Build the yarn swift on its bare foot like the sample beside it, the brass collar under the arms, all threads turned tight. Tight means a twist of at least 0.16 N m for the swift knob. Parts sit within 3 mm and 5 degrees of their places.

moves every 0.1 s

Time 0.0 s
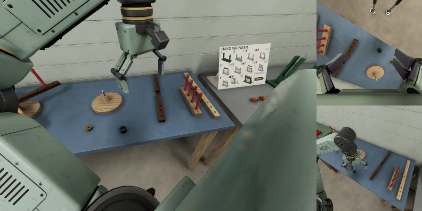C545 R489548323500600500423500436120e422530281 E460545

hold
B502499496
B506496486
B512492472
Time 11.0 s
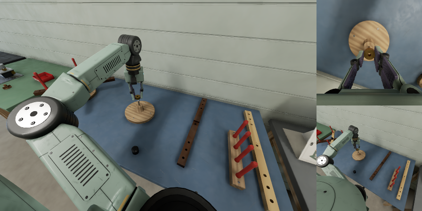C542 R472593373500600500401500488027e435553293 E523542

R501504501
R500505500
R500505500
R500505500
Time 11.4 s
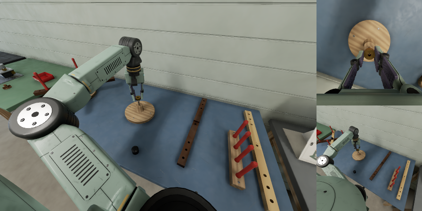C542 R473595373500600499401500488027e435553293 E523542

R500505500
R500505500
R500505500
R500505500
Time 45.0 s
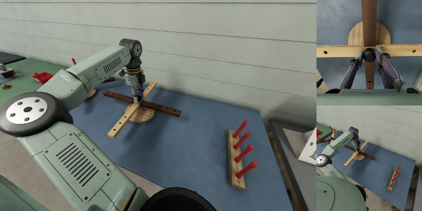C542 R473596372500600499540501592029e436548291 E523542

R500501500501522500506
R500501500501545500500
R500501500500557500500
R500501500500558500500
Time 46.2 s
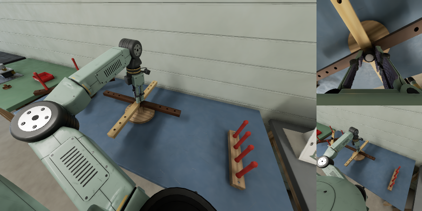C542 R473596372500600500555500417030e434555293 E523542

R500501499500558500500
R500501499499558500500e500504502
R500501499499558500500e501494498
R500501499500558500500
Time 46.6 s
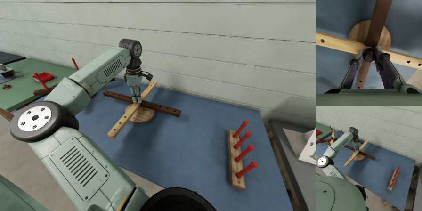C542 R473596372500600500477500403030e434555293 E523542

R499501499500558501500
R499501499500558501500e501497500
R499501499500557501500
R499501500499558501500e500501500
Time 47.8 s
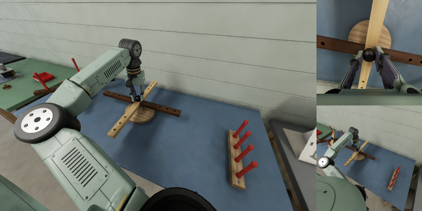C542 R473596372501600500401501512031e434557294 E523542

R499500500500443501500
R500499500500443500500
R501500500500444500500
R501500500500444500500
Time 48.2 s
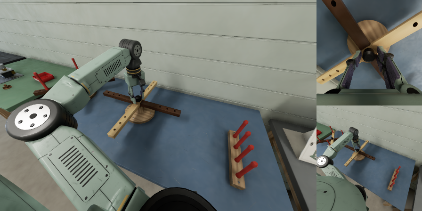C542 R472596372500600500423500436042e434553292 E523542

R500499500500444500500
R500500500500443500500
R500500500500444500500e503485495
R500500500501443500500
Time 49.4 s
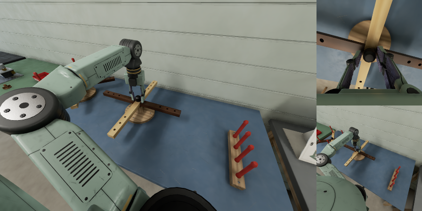C542 R472596372500600500600500497042e436545290 E523542

R500500500500443500500e500500499
R500500500500444500500e499502500
R500500500500443500500
R500500500500444500500e501496499
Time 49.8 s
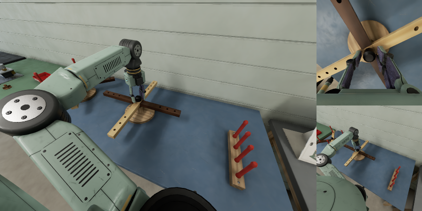C542 R473597372500600500571500571042e436545290 E523542

R500500500500444500500e500501500
R500500500500443500500
R500500500500444500500e499504501
R500500500500443500500e499503501
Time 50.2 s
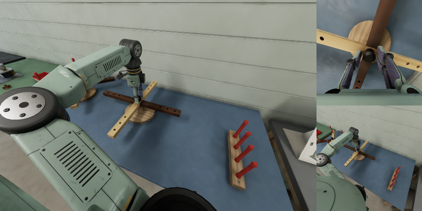C542 R472596372500600500498500600042e437545290 E523542

R500500500500444500500
R500500500500446500482e500500500
R500500500500465500500e498506501
R500501500500486500500
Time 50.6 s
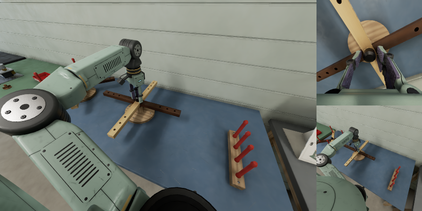C542 R472596372500600500434500575042e436546290 E523542

R500500500500517500500
R500500500500542500500
R500500500500554500500
R500500500500557500500e496516504
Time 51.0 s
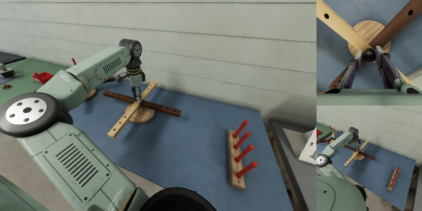C542 R472596372500600500475500597030e435549291 E523542

R500500500500557500500
R500500500500556500500
R500500500500558500500
R500500500500558500500
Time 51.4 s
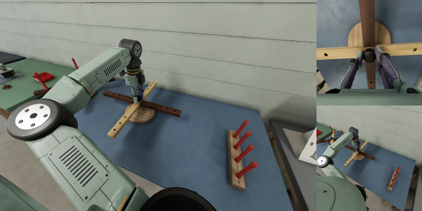C542 R472596372500600500553500585030e434554293 E523542

R500500500500557500500e499500498
R500500500500556500500
R500500499500556500500
R500500499500556500500e499503500
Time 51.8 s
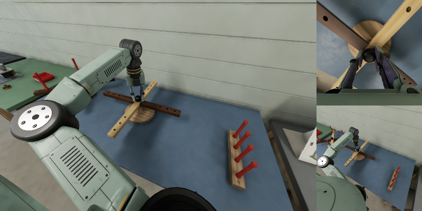C542 R472596372500600500598500520030e434556293 E523542

R500500499500557500500e500494497
R500500499500558500500
R500500499499557500500
R500500499499556500500e500500500
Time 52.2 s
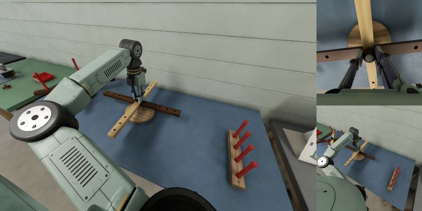C542 R473597372500600501587501451030e434556293 E523542

R500500499500556500500e500495498
R499500499499558500500
R499500499499558500500
R499500499499558500500e500498498
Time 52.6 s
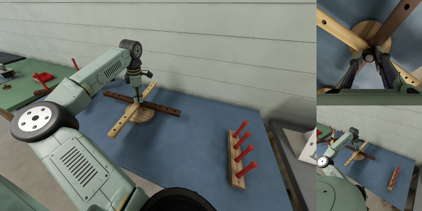C542 R473597372500600501514501401030e434556293 E523542

R499500499499556500500
R499500499500556500500e500501500
R499500500500556501500e500502501
R499500500500557501500e501494499
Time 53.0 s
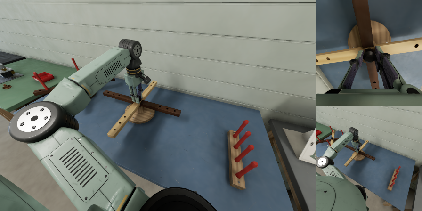C542 R473596372500600500439501421030e434556293 E523542

R499500500500558501500
R499500500500557501500
R499500500500558501500
R499500500500553501500
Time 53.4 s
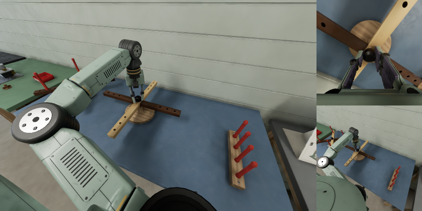C542 R473597372501600500400501491030e434558293 E523542

R499500500500534501500
R499500501500514501500
hold
hold
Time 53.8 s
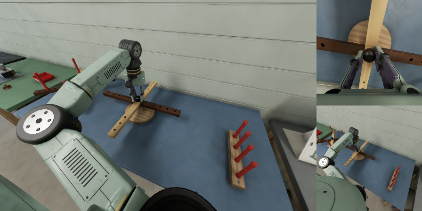C542 R473597372501600500402501522030e434559294 E523542

R499500500500477501512
R499500500500455501500
R499500500500444501500
R500500501500443500500
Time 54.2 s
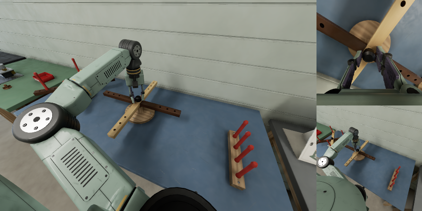C542 R472597372500600500404500473041e434557293 E523542

R501500500500442500500e502486496
R500500500500444500500
R500500500500443500500
R500500500500444500500
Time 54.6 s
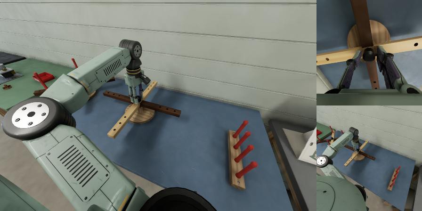C542 R472597372500600500455500411042e435551292 E523542

R500500500500444500500
R500500500500444500500
R500500500500443500500
R500500500501444500500e502493498
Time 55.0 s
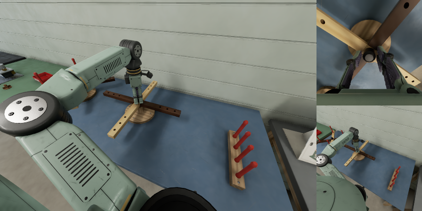C542 R472597372500600500523500403042e436546291 E523542

R500499500501444500500e500498498
R500500500500443500500
R500500500500443500500e500502501
R500500500500443500500
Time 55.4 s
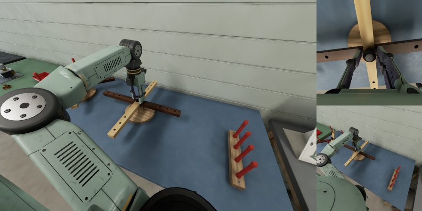C542 R472597372500600500591500459042e436545290 E523542

R500500500500444500500e500499499
R500500500500443500500e499502500
R500500500500443500500
R500500500500443500500e499501499
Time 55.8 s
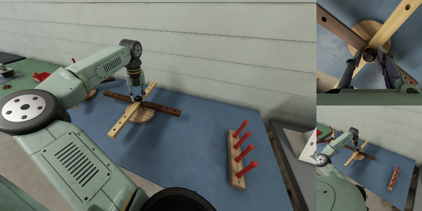C542 R473597372500600500593500537042e436545290 E523542

R500499500500443500500e499502500
R500500500500444500500
R500501500500444500500e499502500
R500500500500444500500
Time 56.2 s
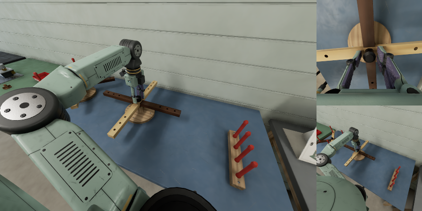C542 R472597372500600500538500593042e436545290 E523542

R500500500500443500500e500500499
R500500500500444500500e499503500
R501500500500443500500
R500500500500447500481e502493498
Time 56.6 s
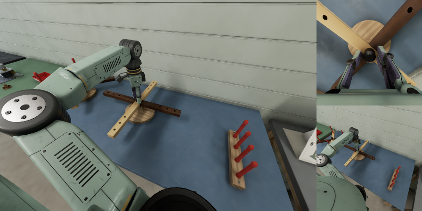C542 R473597372500600500460500591042e436545290 E523542

R500500500500463500500
R500500500500486500500
R499500500500518500500
R499500500500543500500
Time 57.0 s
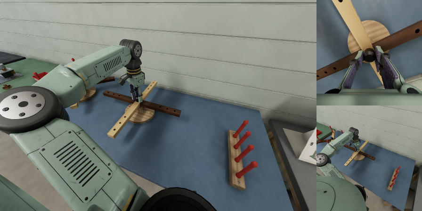C542 R473597372500600500440500580030e437544290 E523542

R500500500500554500500
R500500500500557500500
R500500500500558500504
R500500500500557500500
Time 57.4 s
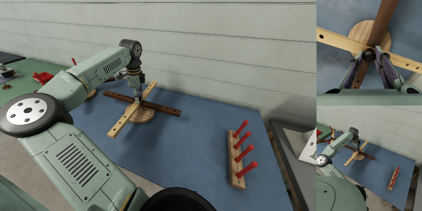C542 R473597372500600500515500599030e435549291 E523542

R500500500500557500500
R500500500500557500500
R500500500500557500500
R500500500500557500500
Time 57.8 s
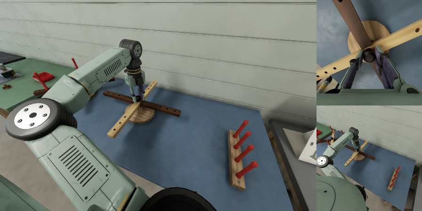C542 R472597372500600500582500557030e434554293 E523542

R500500500500557500500e499502500
R500500500500557500500
R500500500500556500500
R500500500500558500500e499504500
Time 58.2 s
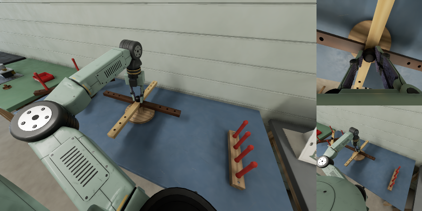C542 R472597372500600500599500490030e434556293 E523542

R500500499500557500500e501493498
R500500499500557500500
R500500499500557500500
R500500499499557500500e500501500
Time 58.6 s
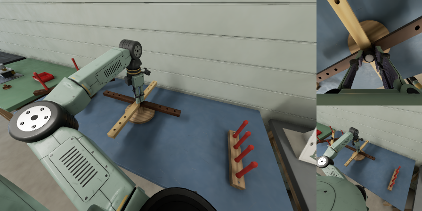C542 R473597372500600501553501415030e434556293 E523542

R500500499499558500500e501495499
R500500499500557500500
R499500499500556500500
R499500499499557500500e501497500
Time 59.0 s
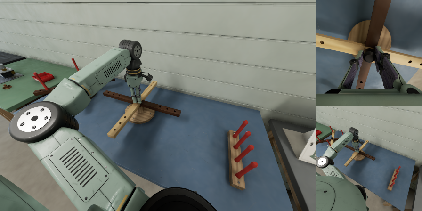C542 R473597372500600501474501403030e434556293 E523542

R499500499500557501500
R499500499500556501500
R499500500499558501500e500503501
R499500500499557501500e502493499
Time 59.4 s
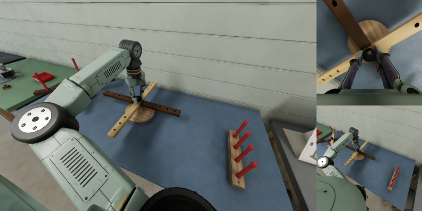C542 R473597372501600500412501452030e434556293 E523542

R499500500500557501500
R499500500500554501500
R499500500500535501500
R499500500500513501500
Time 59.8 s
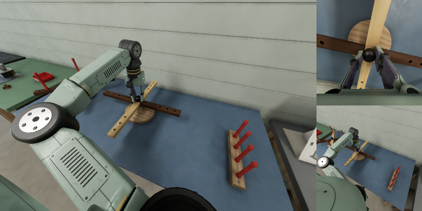C542 R473597372501600500402501519030e434557293 E523542

hold
R499500500500500501500
R499500500500496501512
R499500500500477501500
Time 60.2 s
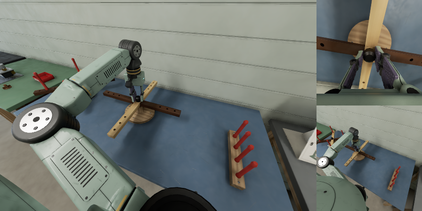C542 R473597372501600500402501520030e434557293 E523542

R499500500500457501500
R500500500500447500500e502486496
R501500500500443500500
R500499500500443500500
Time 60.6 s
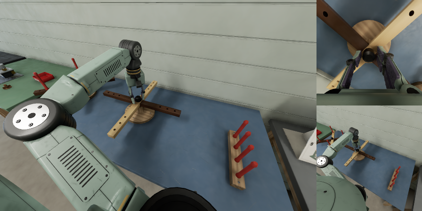C542 R472597372500600500412500453042e435552292 E523542

R500500500500443500500
R500500500500444500500
R500500500500443500500
R500499500500443500500
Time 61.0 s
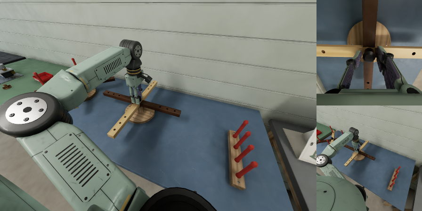C542 R472597372500600500474500404042e436547291 E523542

R500500500501444500500e501494498
R500500500501443500500e500499499
R500501500500444499500
R500500500500444499500e500501501
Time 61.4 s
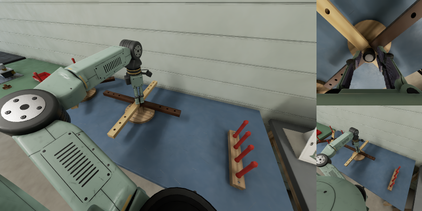C542 R473597372500600500551500414042e436545290 E523542

R500499500500443500500e499501500
R500500500500444500500e500499500
R500501500500443500500e500502501
R500500500500444500500
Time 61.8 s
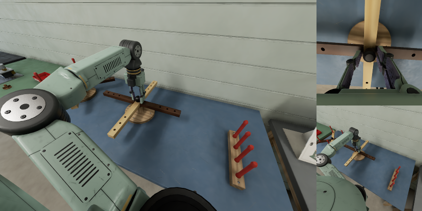C542 R472597372500600500597500478042e436546290 E523542

R500500500500444500500e500501500
R500499500500442500500e500500501
R500500500500444500500
R500500500500443500500e499502501
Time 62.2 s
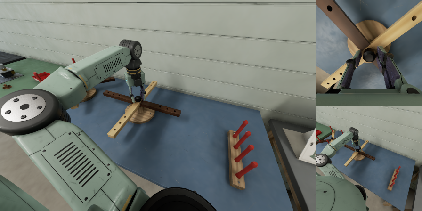C542 R473597372500600500583500555042e437545290 E523542

R500500500500444500500
R500500500500444500500e500500500
R500500500500443500500e499502499
R500500500500444500500
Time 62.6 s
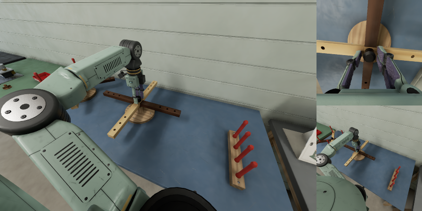C542 R473597372500600500519500598042e436546290 E523542

R500501500500443500500e502493498
R500500500500444500500e500500500
R500500500500446500480e499503500
R500500500500464500500
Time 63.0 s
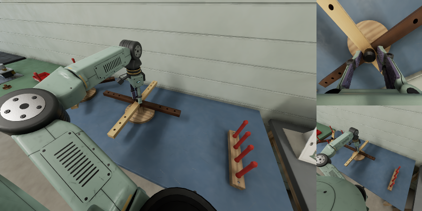C542 R472597372500600500442500582041e436545290 E523542

R500499500500487500500
R500499500500518500500
R500500500500542500500
R500500500500555500500
